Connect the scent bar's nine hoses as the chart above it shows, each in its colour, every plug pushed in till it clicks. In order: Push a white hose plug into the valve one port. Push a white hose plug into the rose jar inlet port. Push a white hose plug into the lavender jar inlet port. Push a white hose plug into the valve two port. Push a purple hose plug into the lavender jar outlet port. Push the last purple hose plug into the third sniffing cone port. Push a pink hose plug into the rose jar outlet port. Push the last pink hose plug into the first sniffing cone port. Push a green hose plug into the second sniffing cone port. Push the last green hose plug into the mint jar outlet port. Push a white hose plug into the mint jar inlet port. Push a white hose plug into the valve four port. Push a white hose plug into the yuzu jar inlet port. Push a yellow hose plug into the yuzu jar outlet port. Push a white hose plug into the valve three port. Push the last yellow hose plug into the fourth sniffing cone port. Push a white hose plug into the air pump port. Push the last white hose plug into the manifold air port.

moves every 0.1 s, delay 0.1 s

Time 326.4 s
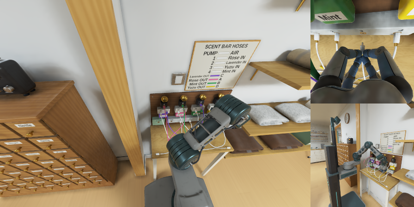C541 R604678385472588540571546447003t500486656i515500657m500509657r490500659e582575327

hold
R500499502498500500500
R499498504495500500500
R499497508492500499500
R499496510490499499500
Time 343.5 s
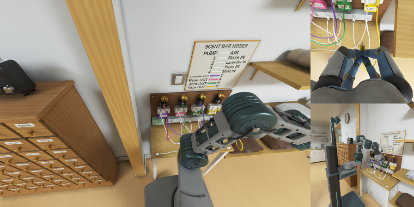C541 R626631345492586550579536450005t500485656i515500656m500510658r490500658e570555302

R506500556
R504504555503502500500
R502507552e507511518
R501509548502501499500
R499508540
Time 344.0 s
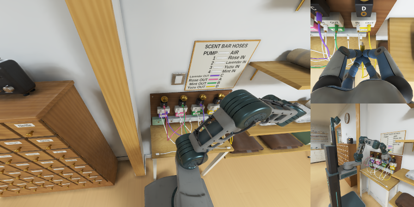C541 R629632373494585553576538448005t500485656i515500656m500510658r490500658e575558310

R498506530
R498503519
R498501511t500526482i461500469m500459464r541500464
R499500505t500521487i468500477m500465473r535500473
R500500502t500518490i472500482m500469478r530500478
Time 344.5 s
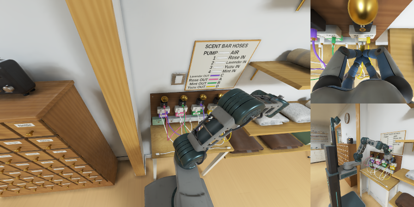C541 R628634384495584554577538448005t500485656i515500657m500510658r490500658e577561316

Rt500512493i480500488m500477485r523500485
hold
hold
R500499501498500500500
R500497503495500500500
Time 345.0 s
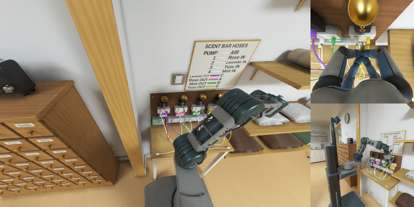C541 R628634385495584554577538448006t500485656i515500656m500510658r490500658e576561316

R500496507490499499500
R499494510486499499500
R499493513484500499500t500514493i478500487m500474483r526500483
R499492513483500499500t500512494i480500488m500476485r523500485
R499494512486500499500
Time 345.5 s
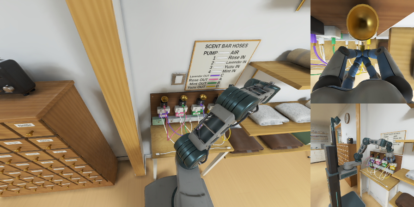C541 R628632389496594534577525442006t500485656i515500657m500510658r490500658e578562322

R499495511490500499500t500514492i478500486m500474483r526500483
R499497509495500499500t500513493i479500487m500475484r525500484
R499499507i480500488m500476485r523500485
R499500505501500500500
R500499504503500500500
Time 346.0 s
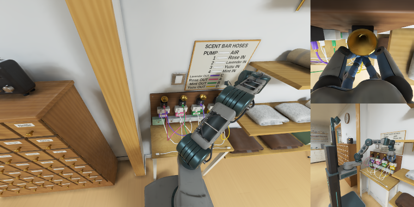C542 R627630393497598522578516439006t500485656i515500656m500510658r490500658e582565329

R500499503503499500500
R499499503503500500500t500514492i478500486m500474483r526500483
R499499502502500500500t500517490i474500483m500470479r530500479
Rt500520488i470500479m500466475r534500475
R500499502t500523486i466500475m500462470r537500470
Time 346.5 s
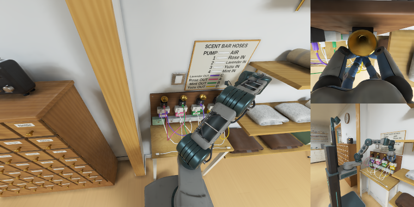C541 R627630394496597525578519440005t500485656i515500656m500510658r490500658e582565328

Rt500525483i462500470m500459465r540500465
Rt500528481i459500466m500456461r543500461
hold
R499498503
R499497504
R499497506
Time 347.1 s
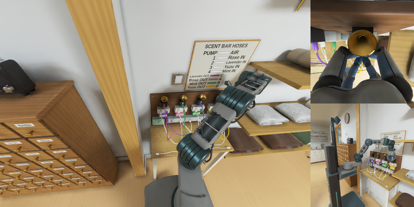C541 R627630394496597525578519440005t500485656i515500656m500510658r491500658e582565329

R498497508
R497498511
R496499513
R496498514
R495499514
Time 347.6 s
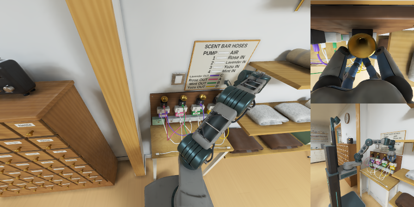C541 R627629396496597524577518439005t500485656i515500657m500510658r491500658e583566330

R495499512
hold
R495499512
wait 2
R496499508
R498499504
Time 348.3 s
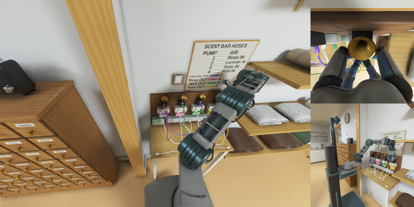C541 R627630397496597523577518439005t500485656i515500657m500509658r490500658e583566331

R499500500
R501500497
R500500497
hold
R501499497
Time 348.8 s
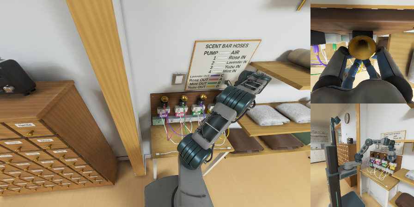C542 R628630395497597525578519440005t500485656i515500657m500509658r490500658e582565329

hold
hold
Rt500525483i463500470m500461466r539500466
Rt500513492i478500485m500479483r521500483
R501499497t500498500i500500498m500504497r496500497
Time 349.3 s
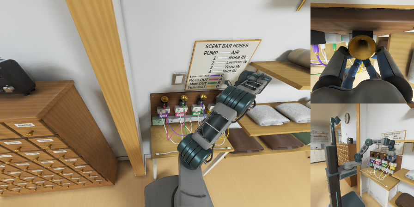C542 R628630395496597526578519440005t500485656i515500657m500510658r490500658e582565328

Rt500492501i508500501m500513500r487500500
Rt500491502i510500502m500514501r486500501
R499500499m500511502
Rt500498501i503500501m500504501r496500501
hold
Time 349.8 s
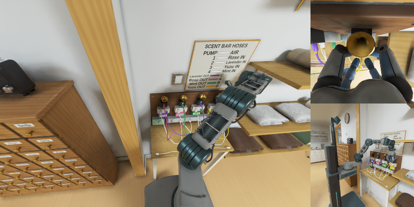C541 R628630395496597526578519440028t500476658i523500658m500523657r476500657e582565328

R500499499r501500500
R500498498
R501496495
R501493490
R502490482
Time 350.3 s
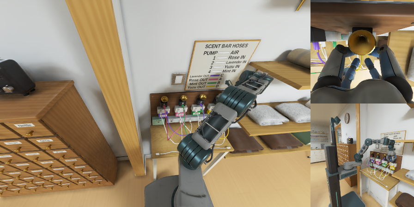C542 R628628393496597526578519440027t500477658i523500658m500523658r477500658e582564328

R502488474
R501487466501499500500
R499487460501497500500
R496487454502495501500
R493489450503494501500
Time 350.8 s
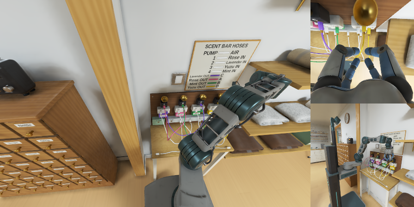C541 R628622377496596527580519443027t500477658i523500658m500523658r477500658e578559319

R490491448503492501500
R486494450503490501500e488494481
R482500454502488501500
R476508459501485501500
R470514463499483501500
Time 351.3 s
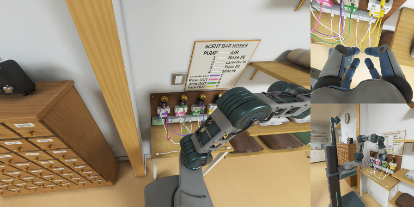C541 R621619351491594532588523458027t500477658i523500658m500523658r477500658e569554307

R466518468498482501500
R462521471498481501500
R462521472498480500500
R462521473498480500500
R461521473498480500500
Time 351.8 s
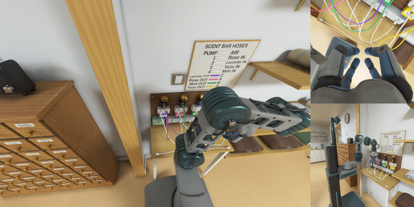C541 R603629334481595527597522490027t500477658i523500658m500523658r477500658e554552305

R460522475498480500500
R459522479498481499500
R457523485498483500500
R456524492498484500500
R456526499499485500500
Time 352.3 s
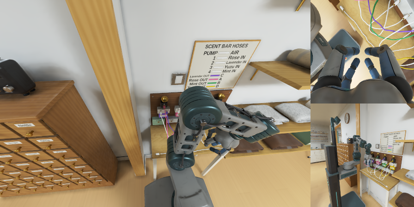C541 R581641324474595519595522522027t500477658i523500658m500523658r477500658e536551304

R455527504499486500500
R454527506499487501500
R453527507499487501500e483500487
R453527508500487501500e488501484
R454527507500488500500e492502485
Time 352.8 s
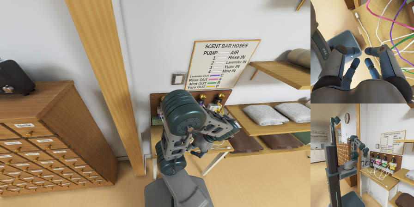C542 R556656326469595511587523545027t500477658i523500658m500523658r477500658e523551299

R455527507500488500500e495504488
R454527508500487501500e498505492
R456528509500487501500e501507499
R460530510501488500500e504509506
R467532512501489500500e507512515
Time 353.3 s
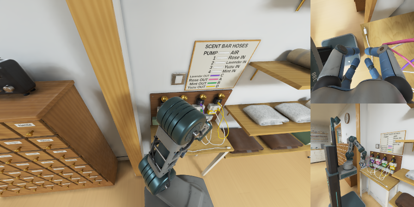C541 R533670330466594503574524563027t500477658i523500658m500523658r477500658e522553295

R473534513501490499500
R479534513500491499500
R483531511500492499500
R488524509501494499500
R492515506501496500500
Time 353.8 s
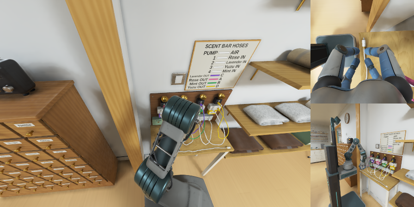C542 R520688335468595497562524575027t500477658i523500658m500523658r477500658e526561308

R496508503501498500500
hold
hold
R500500500
hold
hold
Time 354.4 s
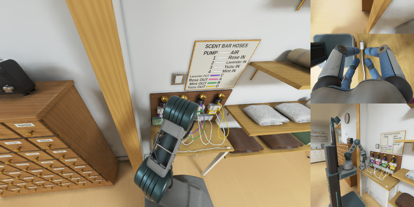C541 R518691337468595497560523577027t500477658i523500658m500523658r477500658e527564312

hold
R499501500500500499500
R498503500500499498500
R496506500500499496500
R495508501501500495500
R494509500501500494500
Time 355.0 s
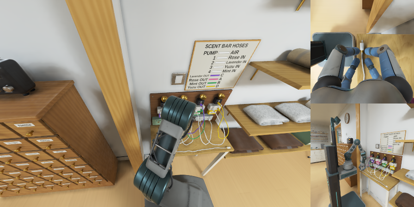C541 R517693337472596497560520577027t500477658i523500658m500523658r477500658e526564312

R494509499501500494500
R495508500501500495500
R497507500500500496500
R499505500500500497500
hold
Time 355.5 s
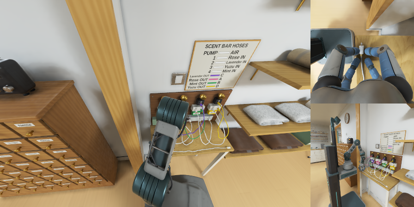C541 R515697337480598498562514577027t500477658i523500658m500523657r477500657e521566314

R499503499
hold
hold
Rt500506500i495500500m500496501r504500501
hold
Rt500506500i495500500m500496501
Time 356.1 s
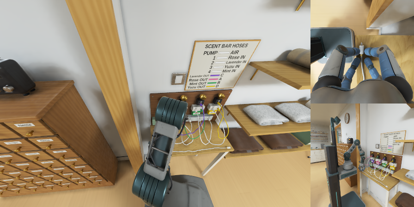C541 R515697337482598499562513577022t500480658i521500658m500521657r480500657e520566313

Rt500506499i494500500m500495500r505500500
Rt500502499i494500500m500495500r505500500
Ri500500499m500495500r505500500
Rm500495500r504500500
Rm500495500r505500500
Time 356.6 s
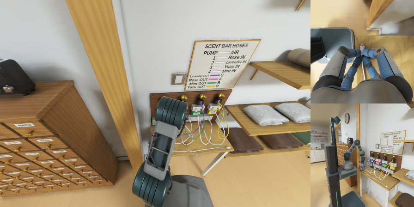C541 R515697337481598499562513577011t500483658i517500658m500514657r487500657e520566313

Rm500495500r505500500
Rm500499500r506500500
Rm500499499r507500499
Rm500496498r504500498
Rt500505498i492500497m500489495r510500494
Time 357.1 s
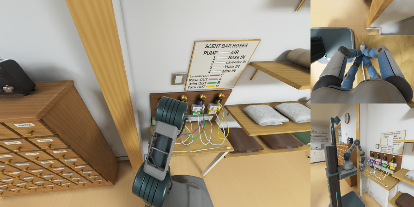C541 R515697337482598499562513577010t500484657i518500657m500513658r489500659e520566313

hold
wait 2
R499502500
R499501500
R500499500499499502500
R501496500499499503500
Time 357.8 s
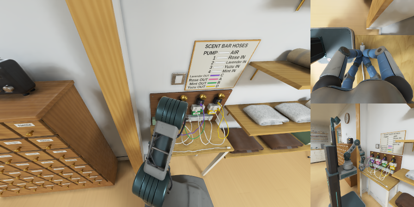C541 R515697337481598498562513577007t500486657i516500657m500512658r490500658e520566313

R503492500500500505500t500504498i494500497m500489495r511500495
R504488500500500507500t500505498i492500496m500487494r512500494
R505487500499500508500t500506497i491500496m500486493r513500493
R505487501499500508500i490500495m500485492r514500492
R505490501499500507500t500507496i489500494m500483491r516500491
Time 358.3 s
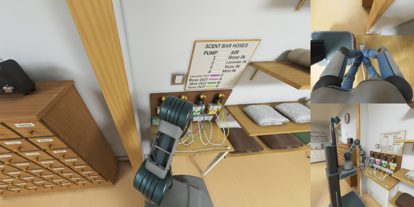C541 R516692337472596497560520578007t500486657i516500657m500512659r490500658e524564312

R503493500499500505500t500508496i487500493m500482490r517500490
R501496500499500503500t500509495m500481489r518500489
Rt500510495i485500492m500480489r519500489
Rm500480488
R501500500
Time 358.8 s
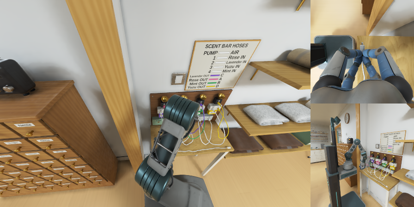C541 R517689337465594496558525577006t500486657i516500657m500512659r490500658e528563312

hold
hold
hold
hold
hold
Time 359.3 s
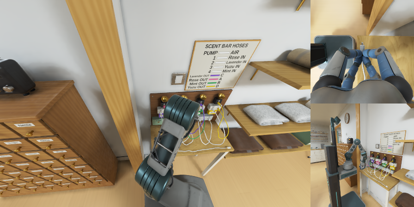C541 R518689337465594496558525577006t500486657i516500657m500512658r490500658e528563312

hold
R498497501500502501500t500512494i482500490m500477486r522500486
R496493503500504502500t500513493i480500489m500475485r524500485
R493487506500507503500i480500488m500475484
R489482510500511505500
R485476512500514507500
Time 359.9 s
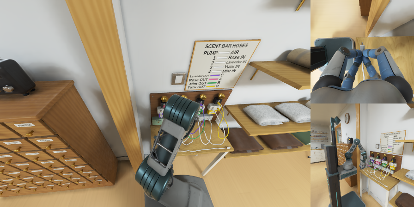C541 R516686338462593498562526574006t500486657i516500657m500511658r490500658e527562310

R483473514501517508500t500515491i478500486m500473482r526500482
R485475514501518507500t500518489i473500482m500469478r530500478e491493480
R488480512501518505500t500521487i469500479m500465474r534500474e491496482
R494487510501518503500t500522486i467500477m500463472r536500472e493496485
R499493510501518502500t500521487i469500479m500465474r534500474e495498487
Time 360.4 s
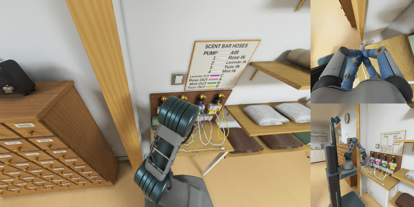C541 R508674345454588512578533553005t500486656i516500657m500511658r491500658e523558302

R502498508500518500500t500518490i473500483m500469479r530500479e494499488
R504500507500519499500t500520487i469500478m500465474r534500474
R505501508499519499500t500523485i465500475m500462470r538500470
R504501508499519499500t500525483i463500471m500459466r540500466e493499491
R503501508500519499500t500526482i462500470m500459465r541500465e493500491
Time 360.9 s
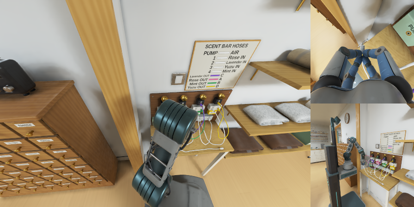C541 R509672350461588527591534524005t500486656i516500657m500511658r491500658e520557297

R503501508500519499500i461500469m500458464r541500464e493499493
R503502509499519499500t500527481i461500468m500457463r542500463e492500494
R502502510499518498500i460500467m500457462r543500462e490501493
R501502510501518497500t500528480i459500466m500456461r543500461
R501503511502518495500
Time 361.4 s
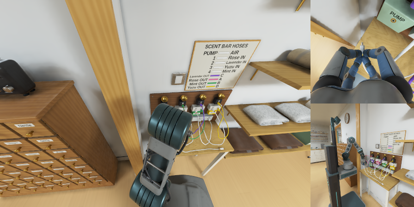C541 R511673355473589537594532491005t500486656i516500657m500510658r491500658e516557293

R502504511502518493500e485503494
R502505511502517492500
R502505511502517491500
R502505514502516490500
R501505514502516490500
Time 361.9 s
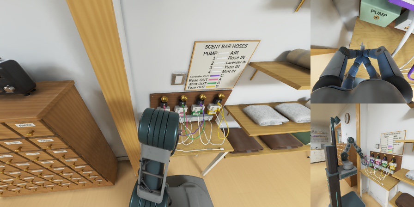C541 R512676362497589545590522461004t500486656i516500657m500510658r491500658e508558292

R501504514501515491500
R501504517500514492500
R500504519500511493500t500526482i461500469m500458464r542500464
R499502518500507495500t500527481i460500468m500458463r542500463
R499501517t500528480i459500466m500456461r544500460
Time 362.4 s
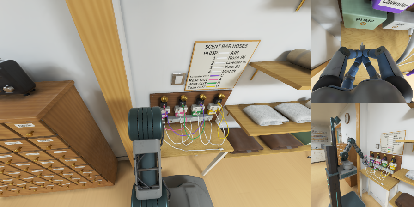C541 R513678370522587544579510440004t500486656i516500657m500510658r491500658e498563300

R500500513500501499500t500524484i464500473m500461468r539500468
R500500508t500520487i469500478m500466474r534500474
R500500503
R500500501
hold
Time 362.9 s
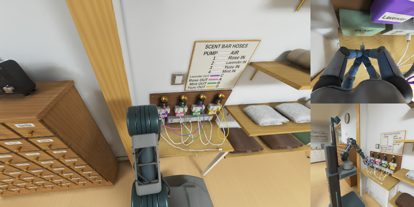C541 R513678376525587543578508438005t500486656i516500657m500510658r491500658e497565304

hold
R500499502499500500500
R500498504497501500500
R500497508494501499500
R499496511492501499500
R499496512492502500500
